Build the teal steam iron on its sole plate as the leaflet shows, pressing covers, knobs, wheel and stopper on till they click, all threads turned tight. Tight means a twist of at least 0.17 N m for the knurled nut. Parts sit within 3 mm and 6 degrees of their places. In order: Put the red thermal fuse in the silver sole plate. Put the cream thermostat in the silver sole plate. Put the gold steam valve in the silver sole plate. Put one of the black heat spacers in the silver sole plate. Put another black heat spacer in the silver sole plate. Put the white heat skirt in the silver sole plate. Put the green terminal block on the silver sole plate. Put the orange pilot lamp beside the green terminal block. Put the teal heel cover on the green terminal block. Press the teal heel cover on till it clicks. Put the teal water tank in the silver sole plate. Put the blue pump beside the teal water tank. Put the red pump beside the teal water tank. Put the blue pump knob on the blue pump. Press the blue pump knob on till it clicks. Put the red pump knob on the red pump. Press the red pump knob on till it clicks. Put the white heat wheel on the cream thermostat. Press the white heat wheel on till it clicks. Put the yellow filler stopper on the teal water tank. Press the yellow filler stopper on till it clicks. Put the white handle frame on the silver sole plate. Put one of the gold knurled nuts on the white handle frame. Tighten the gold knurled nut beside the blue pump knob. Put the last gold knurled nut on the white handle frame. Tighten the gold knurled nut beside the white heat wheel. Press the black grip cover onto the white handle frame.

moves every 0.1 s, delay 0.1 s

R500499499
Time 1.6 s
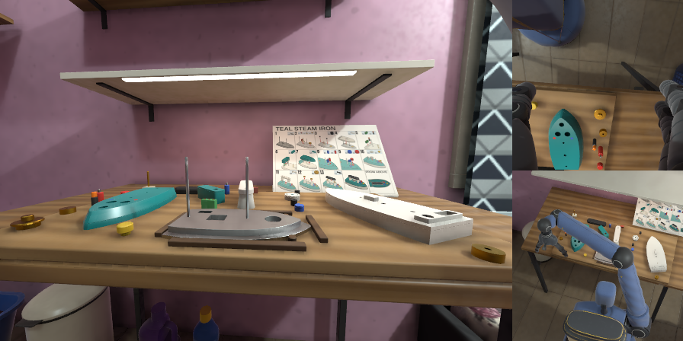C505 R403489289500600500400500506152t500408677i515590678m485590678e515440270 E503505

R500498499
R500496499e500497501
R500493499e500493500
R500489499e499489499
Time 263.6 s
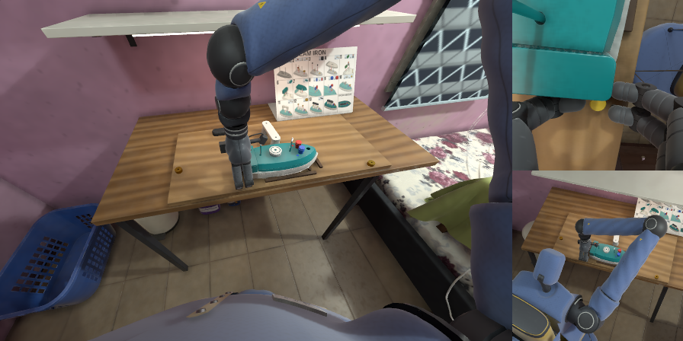C548 R487612343501600499522499402026t500475658i515523661m485524660e585478349 E503548

hold
hold
Rt500504501i500495500m500495500
Rt500505501
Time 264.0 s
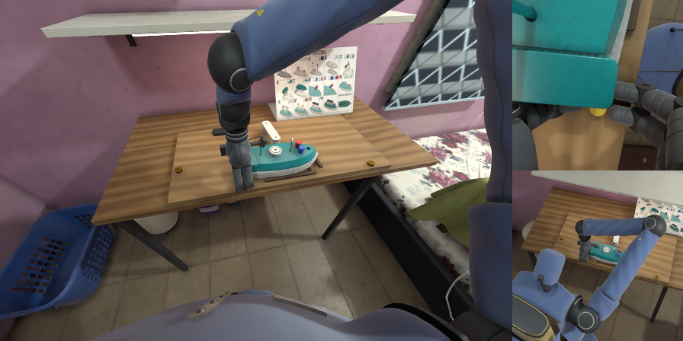C548 R487613344501600500522500402026t500475658i515523661m485524660e584478349 E503548

Rt500505500i500494500m500495500
Rt500504500i500494500m500495500
Rm500495500
Rt500499499i500499499m500499499
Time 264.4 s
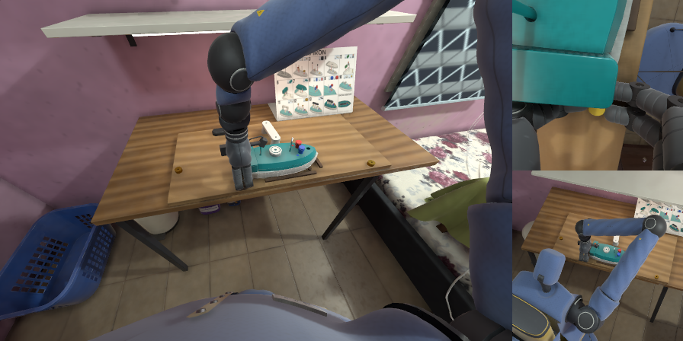C548 R487613344501600500522500402014t500480659i515515661m485518661e584478349 E503548

Rt500500498i500500498m500499498
Rt500502497i500499498m500497498
Rt500504498i500498499
R499497499t500504499i500497500m500496499
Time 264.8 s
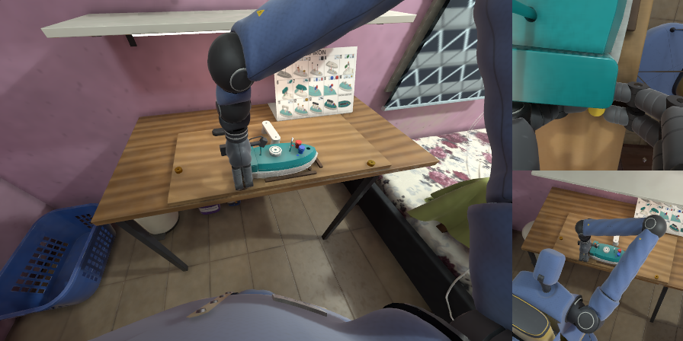C548 R487613344501600500522500402013t500481657i515514659m485517660e584478349 E503548

R499495499
R499490499t500503499i500498499m500495498
R499486499t500503499i500498499m500494498
R499489499
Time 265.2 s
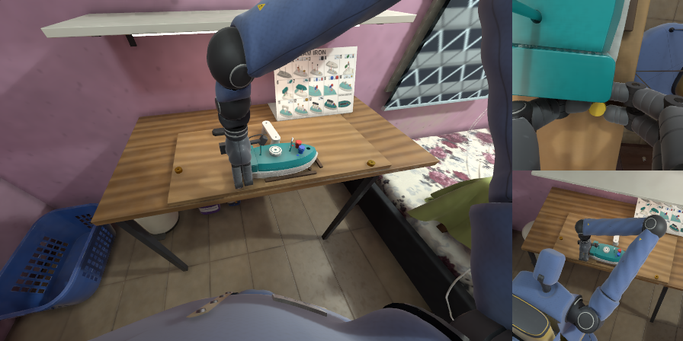C548 R487610343501600500522500402011t500482658i515512658m485517660e585477348 E503548

Rt500504499
Ri500499500
R499499500
Ri500499500m500493497
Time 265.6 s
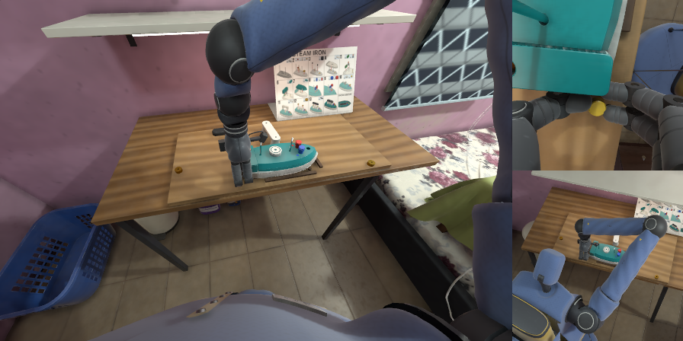C548 R487609343501600500522500402010t500482658i515511658m485517661e586476347 E503548

R500496499
R499485499
R499471499
R499455499e512475479
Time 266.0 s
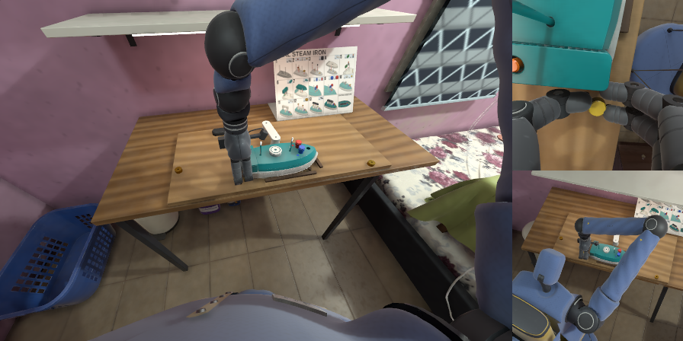C548 R487603343501600500522500402010t500482658i515511658m485517661e587473345 E503548

R501444500e515469472
R512445504500499500500e524472470
R525454509499498499500
R541472515499496499500
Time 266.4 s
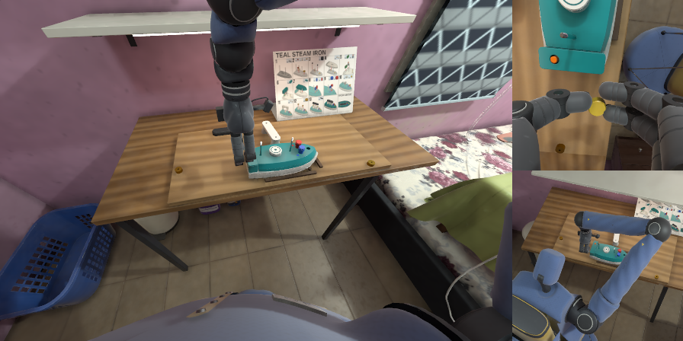C548 R493582346501600500523500403010t500482658i515511658m485517661e597461333 E503548

R552489520499495499500e547503480
R558498522498495499500e548507481
R558499521499496499500e545508481
R557499521499496498500e543509481
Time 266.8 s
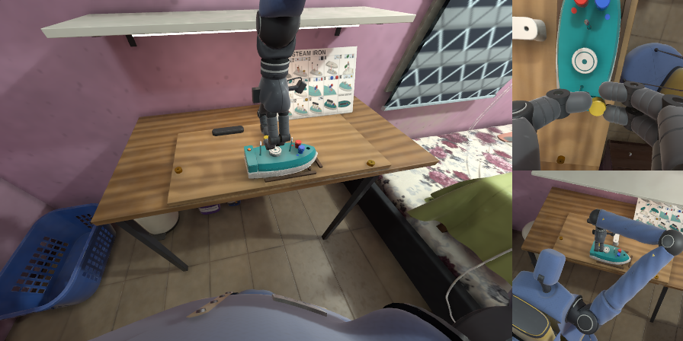C548 R513579353501600498529498404010t500482658i515511658m485517661e612462326 E503548

R558499521499495498500e539509480
R557502521499495498500e536510481
R554507520500495498500e532512485
R541522515500496498500e524518496
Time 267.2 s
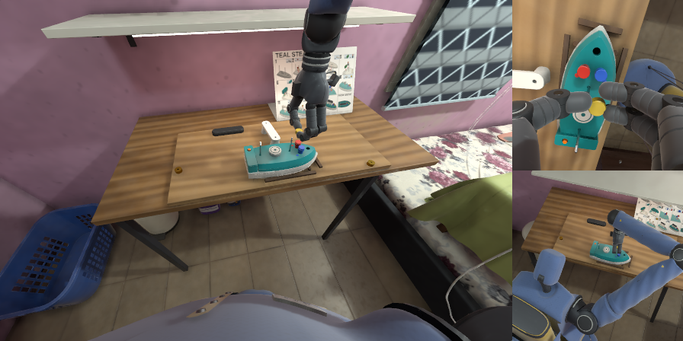C548 R537579362502600496535496407010t500482658i515511658m485517661e630466317 E503548

R526535509e515522507
R511535504e507519511
R502524501e502513510
R499511499e501507505
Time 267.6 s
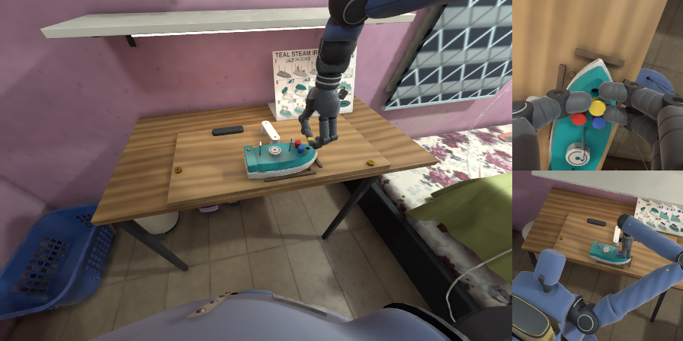C548 R547592366503600495538495408010t500482658i515511658m485517661e637474317 E503548

hold
hold
hold
R498505500499499499500
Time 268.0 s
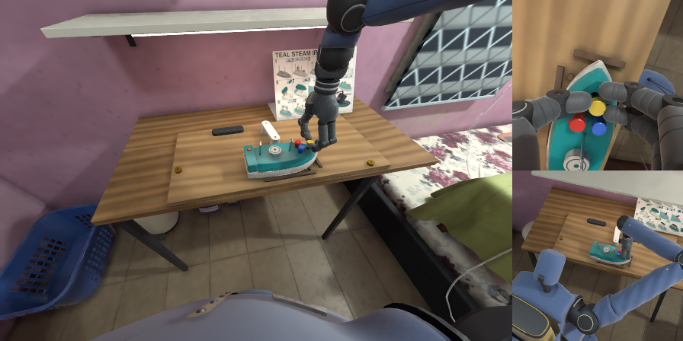C548 R548594366503600496538495408010t500482658i515511658m485517661e637475319 E503548

R498509501499499498500
R498507501499500498500
hold
R500499498
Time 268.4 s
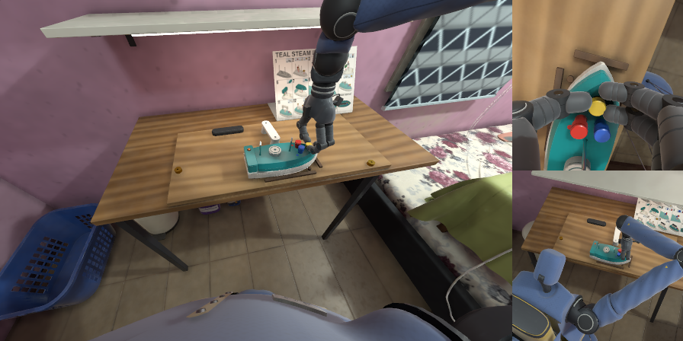C548 R547597366505600494538493408010t500482658i515511658m485517661e635476321 E503548

hold
R499499499
hold
hold
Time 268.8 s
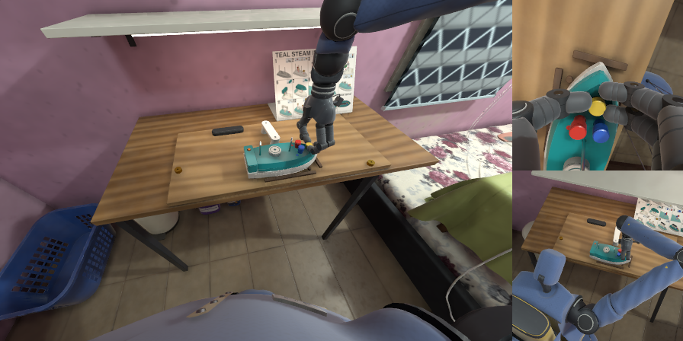C548 R547597366505600495538493408010t500482658i515511658m485517661e635476321 E503548

R498499500
hold
R499499499t500503499i500499500m500492496
hold
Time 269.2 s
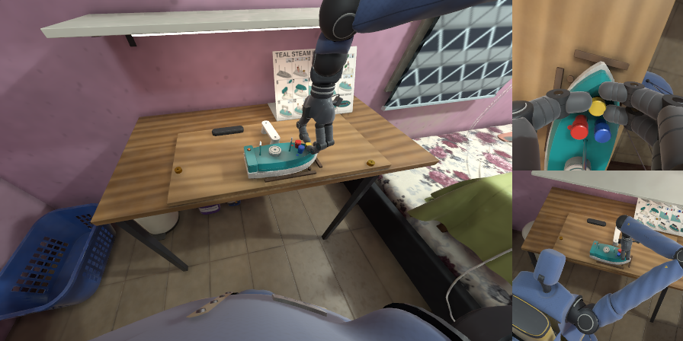C548 R547597366505600494538493408010t500482658i515510658m485517661e634476322 E503548

hold
hold
R500498498501500499500
hold
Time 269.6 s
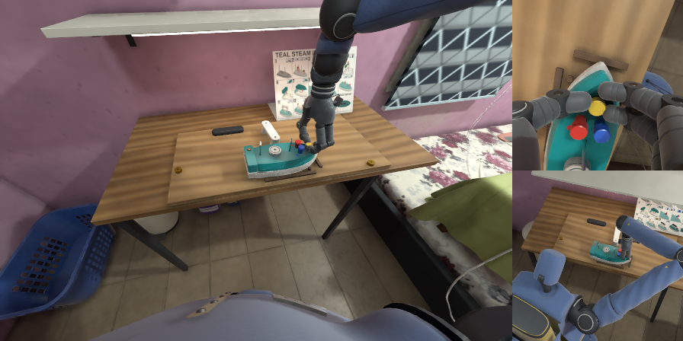C548 R547597366506600495538493408009t500482659i515510658m485517660e634476321 E503548

hold
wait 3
R500499499
hold
hold
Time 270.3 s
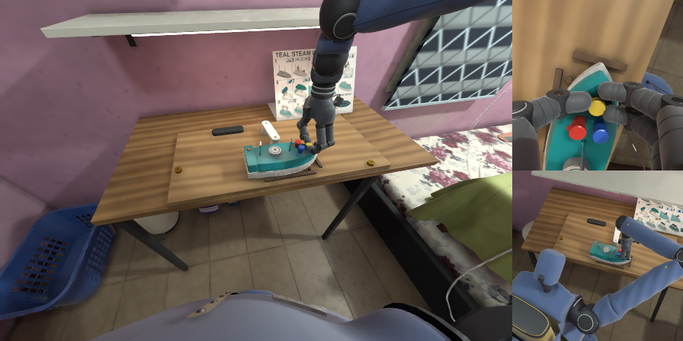C548 R548597366506600495538493408009t500482659i515510658m485517660e635475321 E503548

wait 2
R499500499
hold
R499501499
hold
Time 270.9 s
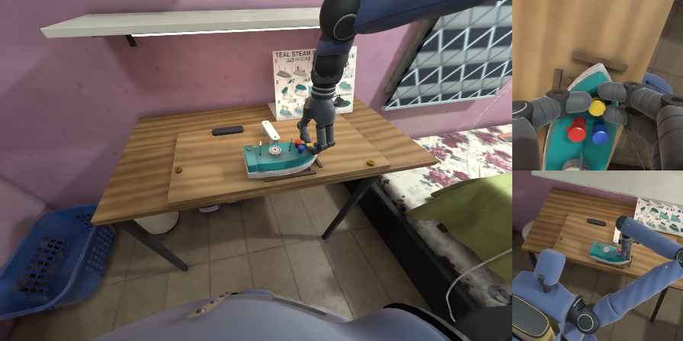C548 R548597366506600495538493408009t500482659i515510658m485517660e635476321 E503548

hold
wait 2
R499500500
R498500500
hold
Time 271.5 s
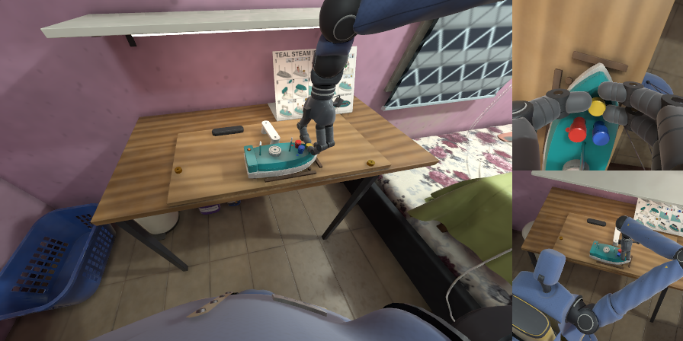C548 R548598366506600495538493408009t500482659i515510658m485517660e634476322 E503548

hold
R499499499
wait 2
Rt500502499m500496498
Rt500500501m500499500
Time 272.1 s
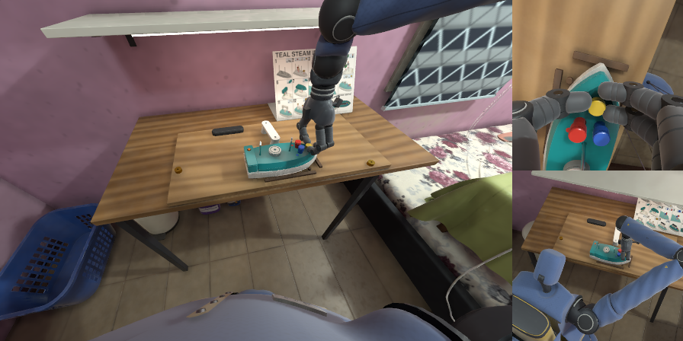C548 R548598366506600495538493408009t500482659i515510658m485517660e634476322 E503548

Rt500498500i500502500m500501500
Rt500497500i500503500m500503500
Rt500496499i500505500m500504499
Rt500494500i500510500m500505499
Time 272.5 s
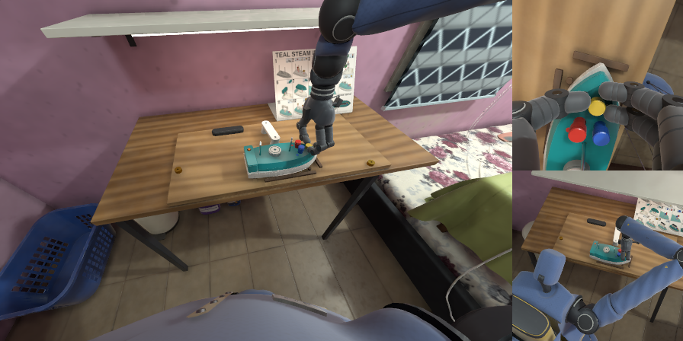C548 R548598366506600495538493408013t500480659i515511658m485519661e634476322 E503548

Ri500509501m500503500
Rt500496500m500501500
Ri500503501
Rt500498501i500502501
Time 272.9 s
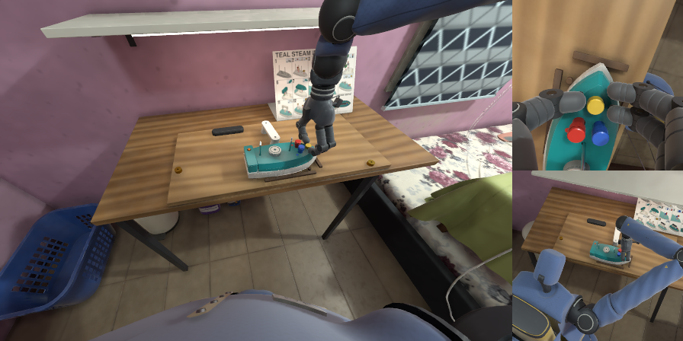C548 R548598366506600495538493408025t500474658i515521659m485523660e634476322 E503548

Rt500501501
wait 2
Rt500501500
Rt500501500
R499493497499502500500
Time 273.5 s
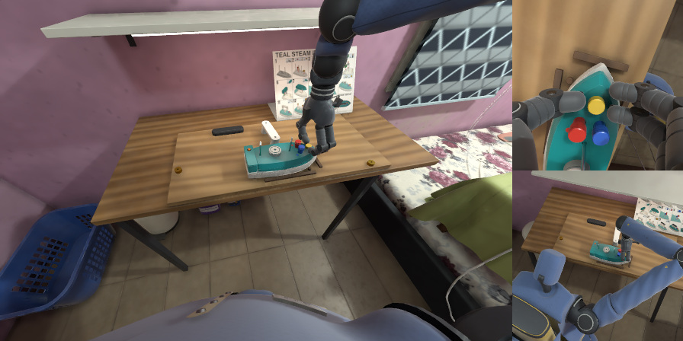C548 R548598366506600495538493408025t500475659i515522660m485523660e634476322 E503548

R498483494498507500500
R497481490498513501500t500501500e505495492
R496491486497519501500e508502495
R496504487496518501500e508510501
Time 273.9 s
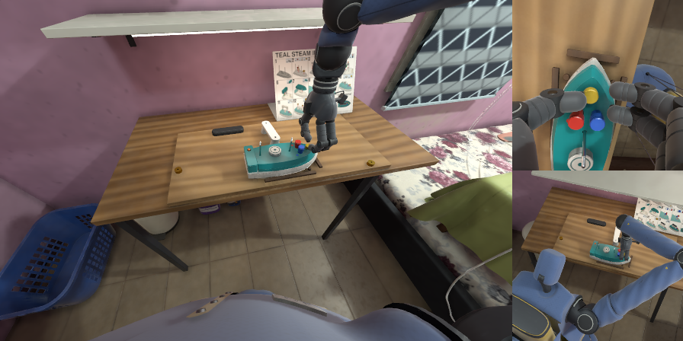C548 R547593363504600492525492404024t500476659i515522660m485523660e635475320 E503548

R498515494
R499517499
R499516499500500500500
R499516497
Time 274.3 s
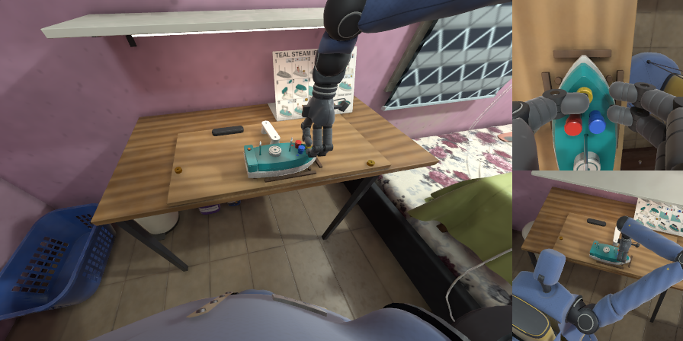C548 R546597362502599490513490401020t500480654i515522660m485523660e637478321 E503548

R499516496t500495506
R500516496t500493509
Rt500492511
R500510495t500491513
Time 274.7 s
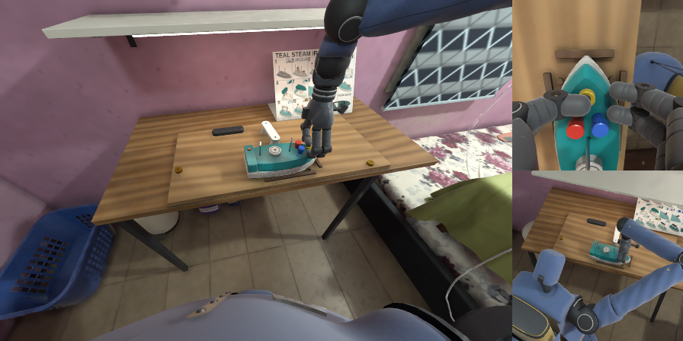C548 R546598362502600492513492401019t500481650i515522660m485523660e638479322 E503548

R500503495t500489514
R500497496t500488514
R499492497t500488513e497495499
R499490498t500489511e497493498
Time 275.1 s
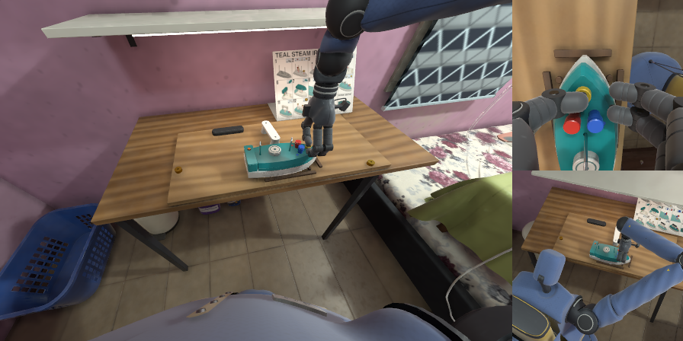C548 R546595361502600491513490401024t500476660i515522660m485523660e638477320 E503548

R499488499
R499491499
R499495499t500499500
Rt500506493
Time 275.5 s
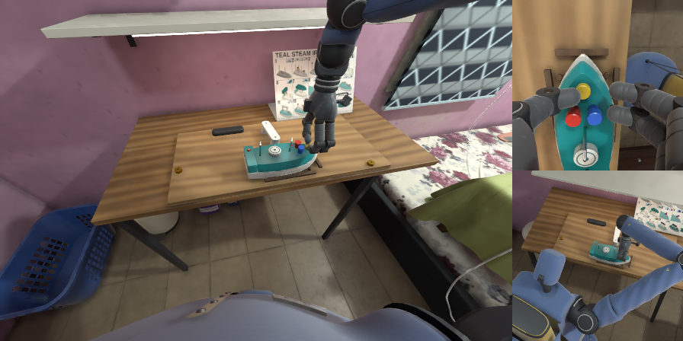C548 R546592361502599489513489401032t500468667i515522660m485523660e637475319 E503548

Rt500508492
Rt500506493
R497491501500502500500t500494497i500509500m500509500
R494479505501506499500t500489500i500513501m500513501e493488495
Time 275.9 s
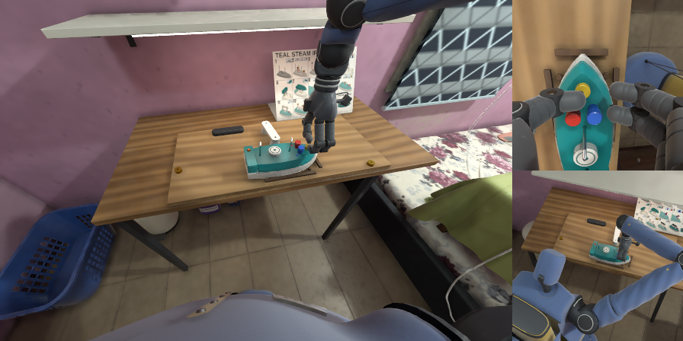C548 R546591361502599489512489401028t500474659i515524660m485524660e637475319 E503548

R485475516502517498500m500511501e479475495
R473481531503532497500e468480509
R465489542503543497500t500498500e464495524
R462497548504548497500e465506532
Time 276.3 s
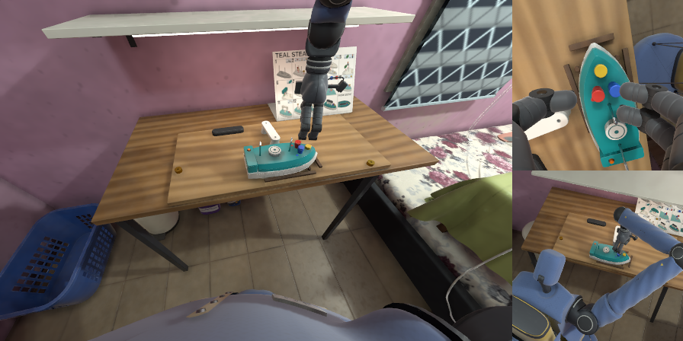C548 R538583371502600492479492403048t500464660i515534661m485535661e629467319 E503548

R461499549505549498500e465511533
R460500548505550498500e464514533
R464507543505546499500e468518532
R470521535505538500500e475524531
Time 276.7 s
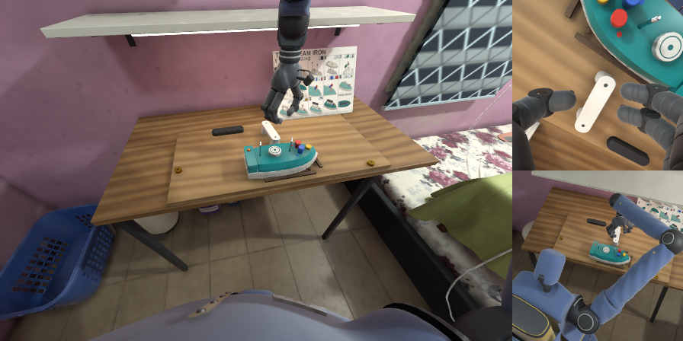C548 R521584394502600496415500447049t500463660i515535661m485535661e608472336 E503548

R480530525504526500500e485526526
R490529512502513501500e495523517
R497519503501504501500
R500508498
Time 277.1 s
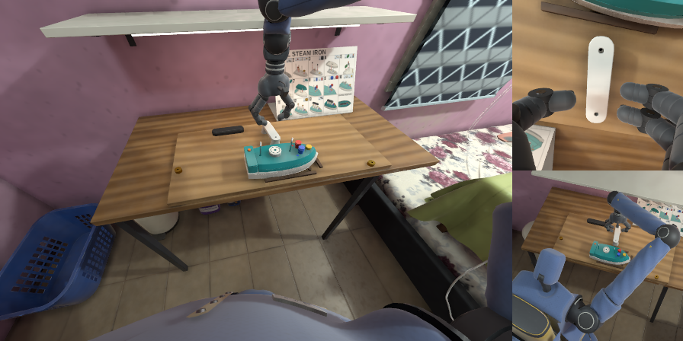C548 R516594400501600499405501469049t500463660i515535661m485535661e604479343 E503548

R500502498501500500500
hold
hold
hold
R499506499
